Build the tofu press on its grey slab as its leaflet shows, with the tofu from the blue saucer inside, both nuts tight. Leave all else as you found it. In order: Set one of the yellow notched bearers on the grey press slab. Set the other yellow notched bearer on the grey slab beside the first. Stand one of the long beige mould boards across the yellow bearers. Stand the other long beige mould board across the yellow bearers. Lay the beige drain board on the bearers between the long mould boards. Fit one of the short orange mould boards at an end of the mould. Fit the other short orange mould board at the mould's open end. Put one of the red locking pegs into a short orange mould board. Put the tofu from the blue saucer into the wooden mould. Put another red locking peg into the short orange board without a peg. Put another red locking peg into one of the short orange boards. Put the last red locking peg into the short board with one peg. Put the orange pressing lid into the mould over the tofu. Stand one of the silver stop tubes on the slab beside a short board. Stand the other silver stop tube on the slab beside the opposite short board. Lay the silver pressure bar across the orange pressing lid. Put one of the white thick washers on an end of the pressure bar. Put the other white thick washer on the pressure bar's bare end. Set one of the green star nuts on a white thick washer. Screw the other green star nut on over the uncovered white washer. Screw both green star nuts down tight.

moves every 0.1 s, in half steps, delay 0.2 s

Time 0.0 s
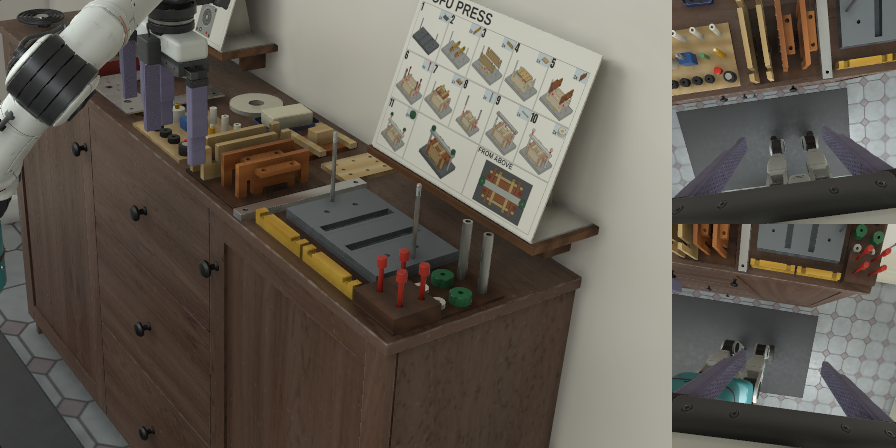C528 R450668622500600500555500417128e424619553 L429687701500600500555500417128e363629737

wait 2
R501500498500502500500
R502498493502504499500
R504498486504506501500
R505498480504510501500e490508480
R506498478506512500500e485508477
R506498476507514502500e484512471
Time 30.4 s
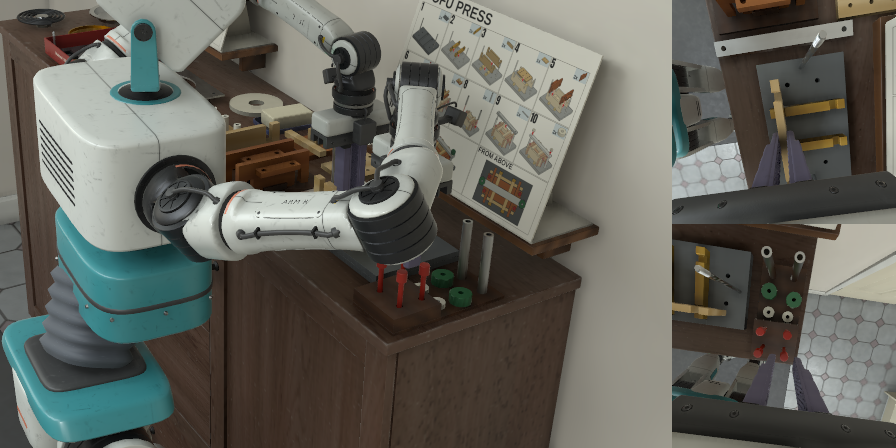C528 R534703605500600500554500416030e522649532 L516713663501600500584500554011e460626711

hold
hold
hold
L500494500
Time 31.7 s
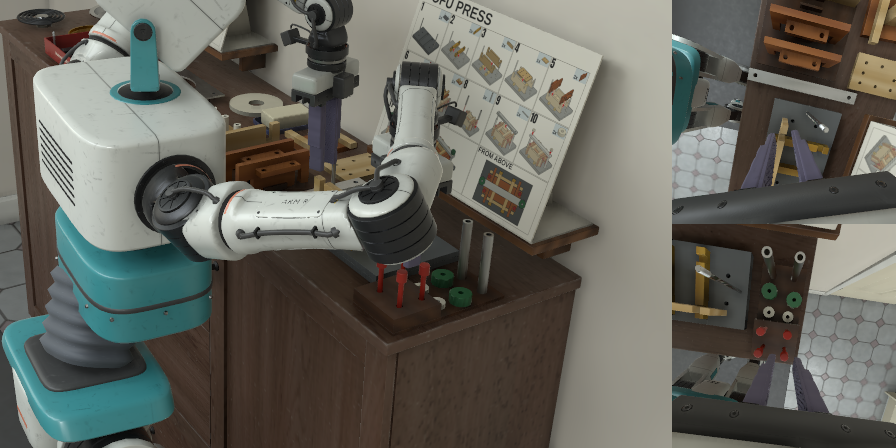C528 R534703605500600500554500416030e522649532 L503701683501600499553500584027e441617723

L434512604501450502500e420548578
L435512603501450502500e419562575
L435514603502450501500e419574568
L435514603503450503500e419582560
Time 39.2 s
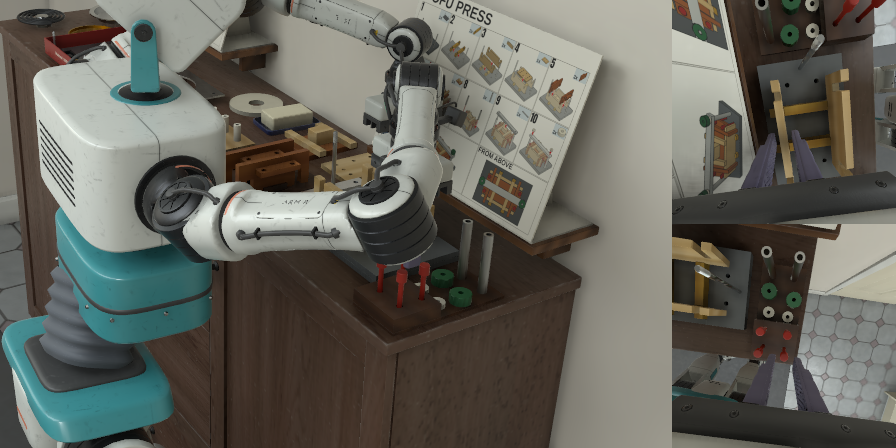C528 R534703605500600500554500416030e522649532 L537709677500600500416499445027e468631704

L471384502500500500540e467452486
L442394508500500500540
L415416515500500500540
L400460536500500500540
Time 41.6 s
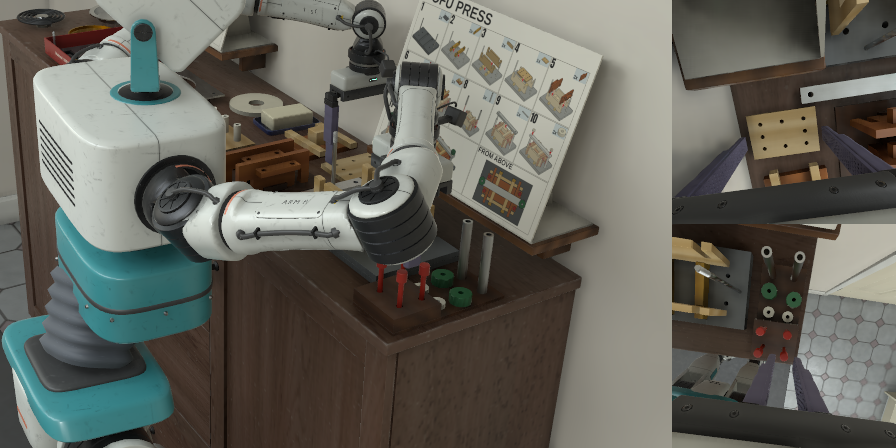C528 R534703605500600500554500416030e522649532 L524723742500600500416500446128e450646740

L500516500
L504508501
L505504503
L502502501497500505500
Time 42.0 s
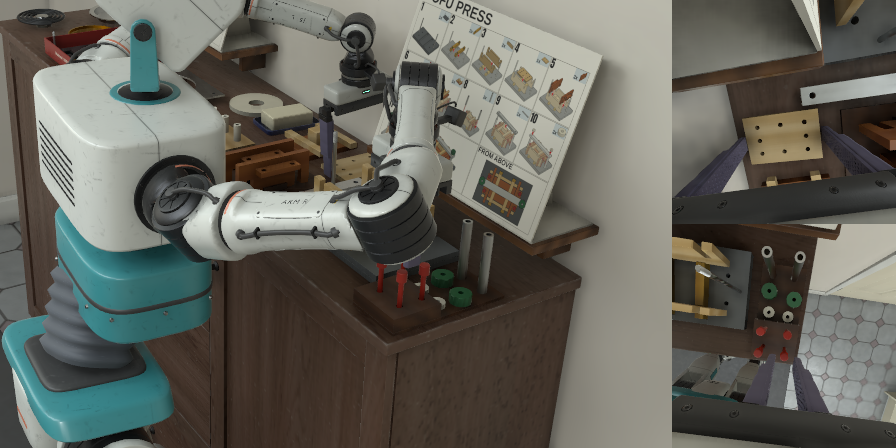C528 R534703605500600500554500416030e522649532 L524728741507600504416508446128e446645742

L502504501496500507500
L502506501494500508500
L502504499496500507500
L500504500497500505500
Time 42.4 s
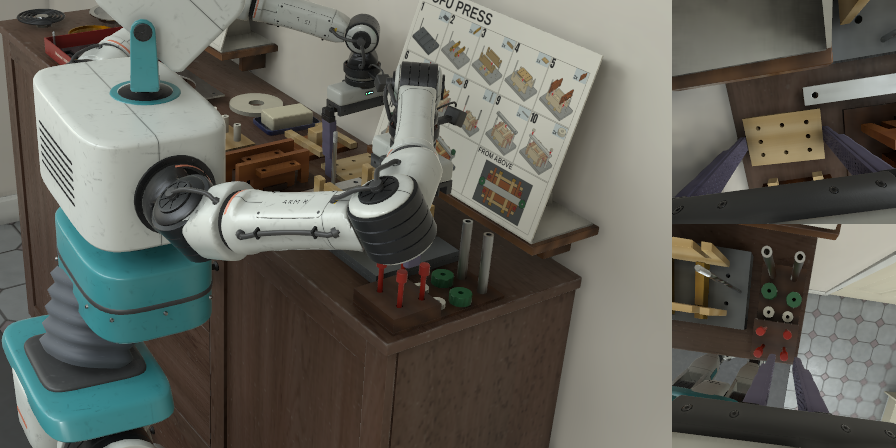C528 R534703605500600500554500416030e522649532 L525729742504600503416505445128e449647741

hold
hold
L500500500500500500460
L500500500500500500460
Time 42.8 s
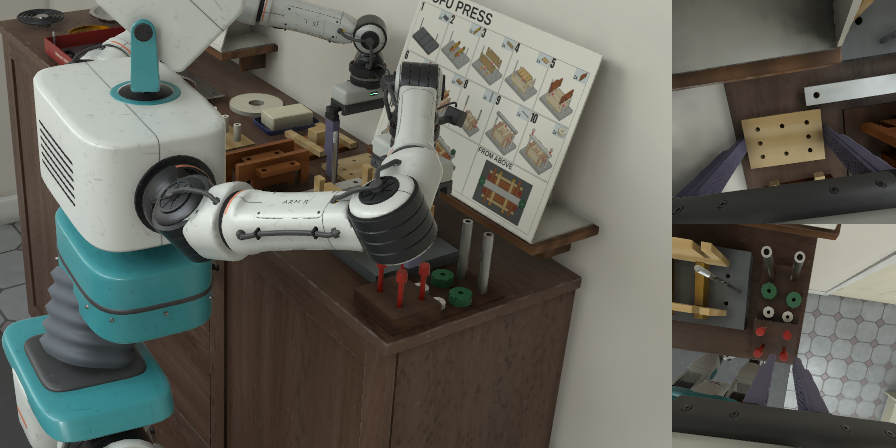C528 R534703605500600500554500416030e522649532 L525730742500600500416500446128e451649740

L500500500500500500460
L500500500500500500460
L500500500500500500490
L500500500500500500490
L500500500500500500490
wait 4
L500476500
L499448498
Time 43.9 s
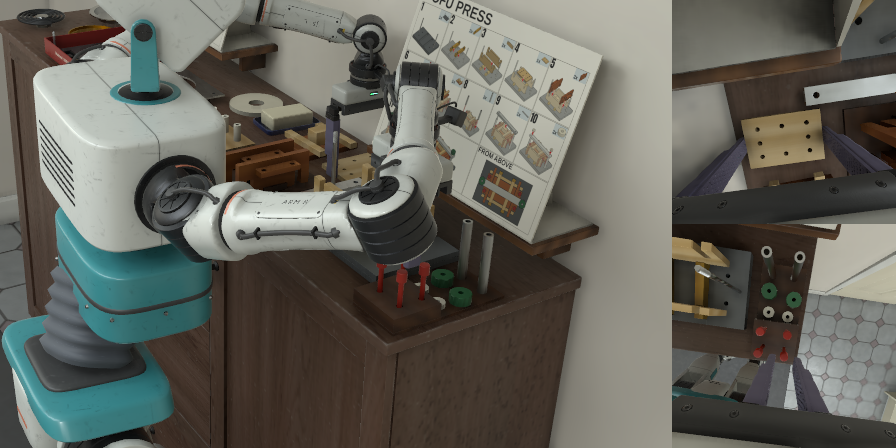C528 R534703605500600500554500416030e522649532 L525730742500600500416500446126e451649740

L496416495
L490396486
L480386474
L470390459
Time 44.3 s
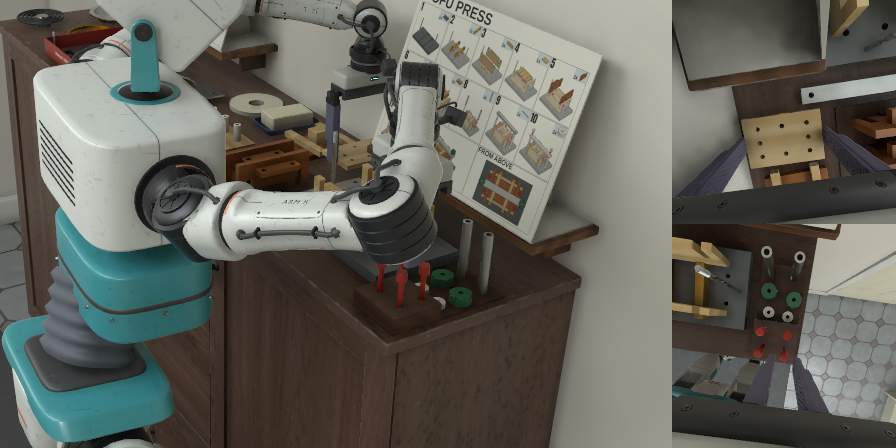C528 R534703605500600500554500416030e522649532 L525720741500600500416500446126e450645739

L461402442
L453414430
L450430416e463450486
L447444407499504502500
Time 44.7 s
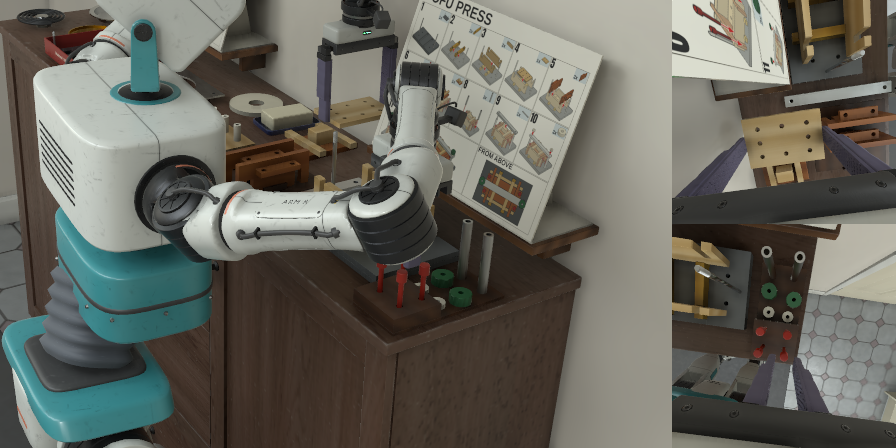C528 R534703605500600500554500416030e522649532 L519696733501600500416501446126e443633737

L450460396499514502500
L454476388498528501500
L465496383498544501500
L479512379499560502500
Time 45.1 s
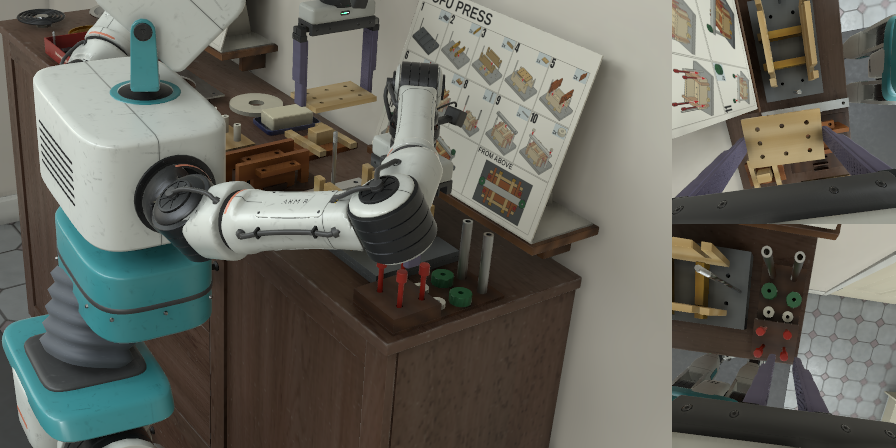C528 R534703605500600500554500416030e522649532 L508683713500600500414501450126e436624734

L501532384499576502500
L522548394498586501500
L546558412498592501500
L564562432498594501500e582542458
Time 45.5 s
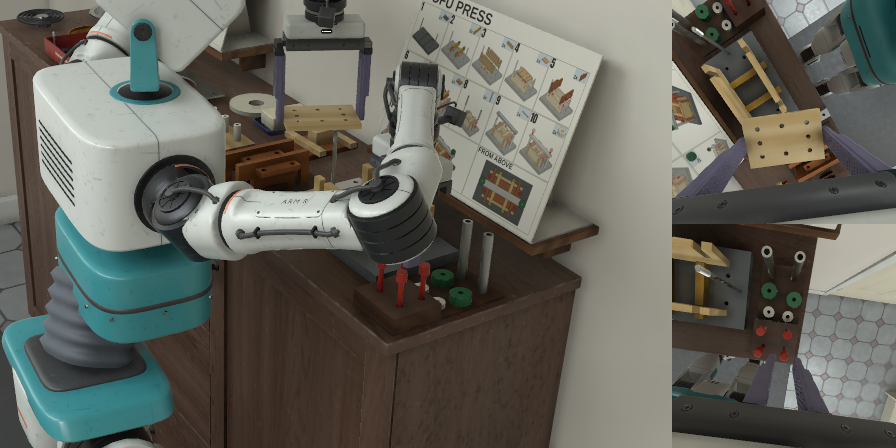C528 R534703605500600500554500416030e522649532 L503685687500600501400500491126e441622728

L578562453498594499500e578550459
L585558470498588499500
L565542486499568498500
L540524495499544496500
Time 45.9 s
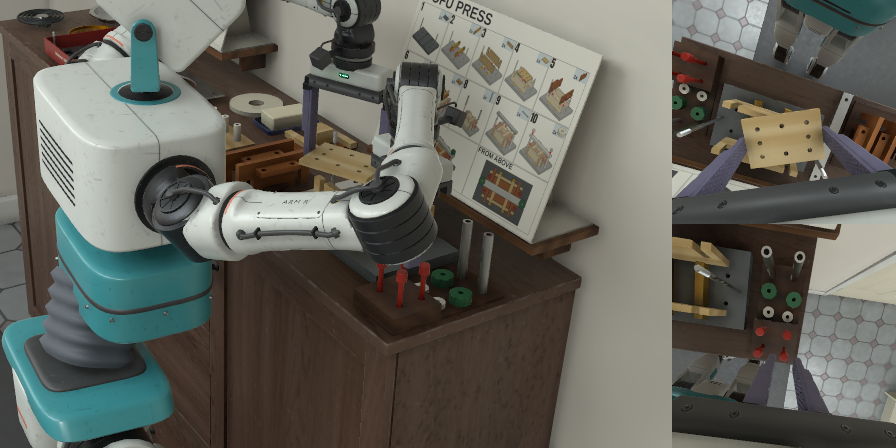C528 R534703605500600500554500416030e522649532 L516698672499600500419499558126e459631720

L519508501499522496500
hold
hold
hold
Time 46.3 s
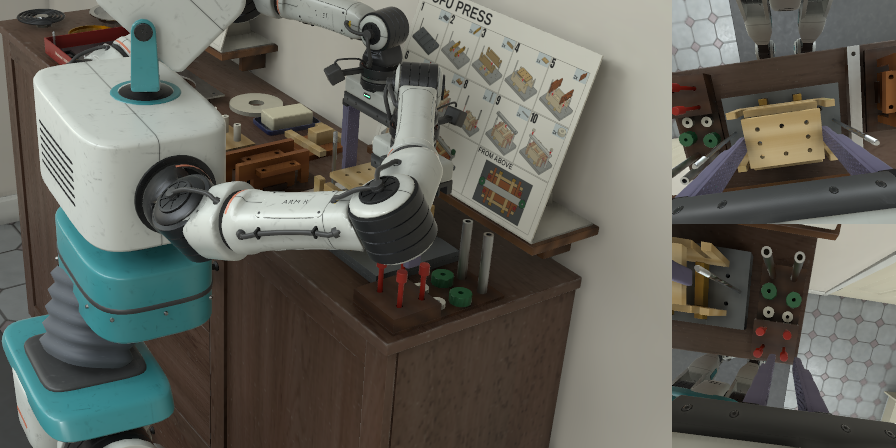C528 R534703605500600500555500416030e522649532 L526704670500600500445500584126e466638716

L501504502500500500500
L501510502
L501512502
L500510500
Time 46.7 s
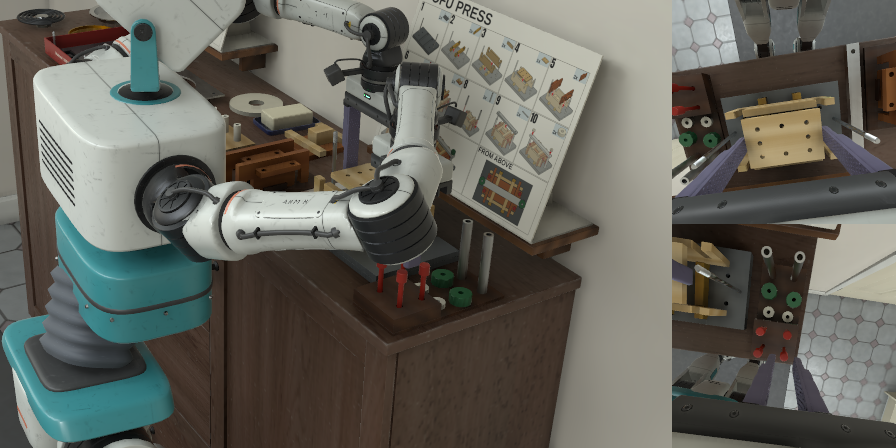C528 R534703605500600500554500416030e522649532 L526705670500600500446500584126e466638716

L500510500
L500514500
L500528500
L500544500
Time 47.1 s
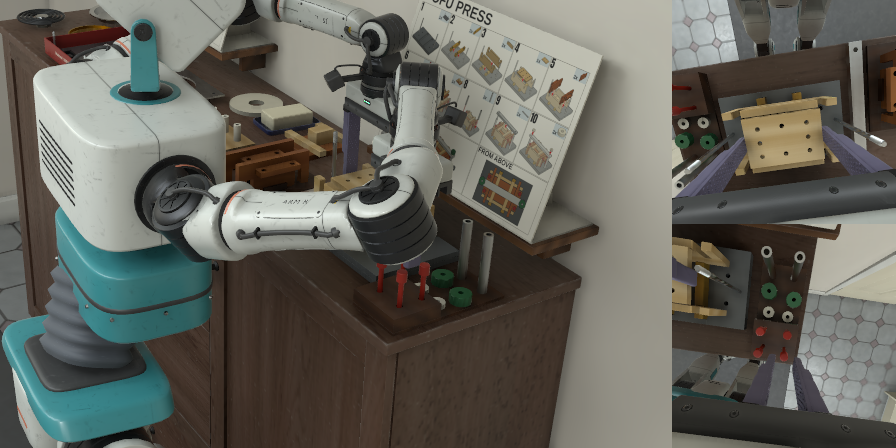C528 R534703605500600500554500416030e522649532 L526707670500600500445500584126e467639716

L500554500
L500554500
L500536500
L500516500500500500510
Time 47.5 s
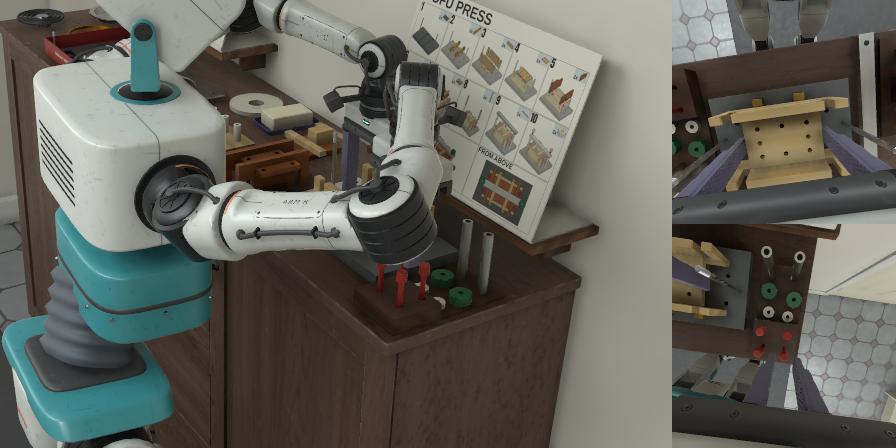C528 R534703605500600500554500416030e522649532 L526717670500600500445500584126e468642717

L500504500
hold
hold
hold
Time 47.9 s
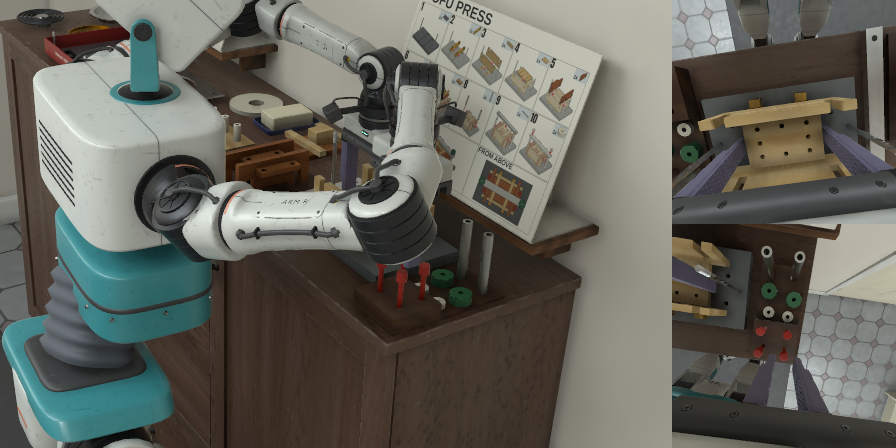C528 R534703605500600500554500416030e522649532 L526721670500600500445500584128e469645718

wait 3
L500496500
L500492500
L500488500
L498484501
